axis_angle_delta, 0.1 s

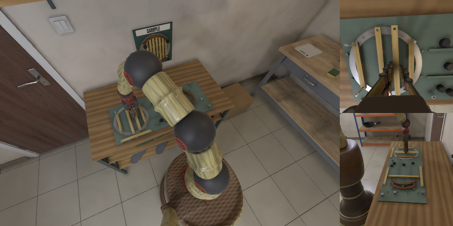R 609 186 53, 1 0 -100, -3 -100 0, 17. Camera 41 167 938, 46 -21 -86, -41 -91 0

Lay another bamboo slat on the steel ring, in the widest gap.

position: -0.1 -0.1 -0.9; rotation: 0.79 -0.16 0.59 0.2; gripper: 1.0
